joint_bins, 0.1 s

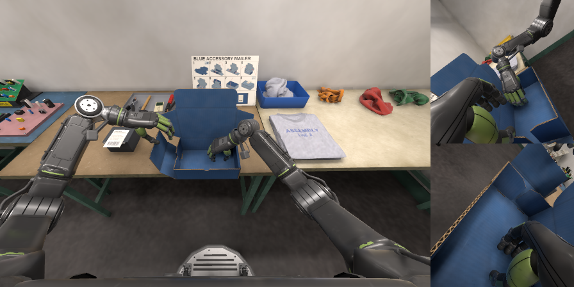R joints 43 13 -40 77 62 -79 -54, 511 -21 18, 8 -2 -100, 3 100 -1, 36, tips 15 21 124, 21 73 125, 4 73 125, -12 73 122, -28 74 109. L joints 41 43 -21 91 103 -84 -54, 482 195 185, 6 -37 -93, -14 92 -38, 42, tips 16 -22 124, 21 -77 125, 4 -81 125, -13 -79 121, -27 -80 109. Torso joints 416. Base. Head 0 48. Camera 100 1 583, 67 0 -74, 0 -100 0

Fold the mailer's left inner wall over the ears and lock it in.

128 128 128 128 128 128 128 106 128 128 128 127 127 129 128 128 128 128 128 128 128 128 128 128 133 130 117 136 121 114 74 128 126 127 128 129 128 128 129 128 128 129 128 128 129 128 128 128 128 128 128 128
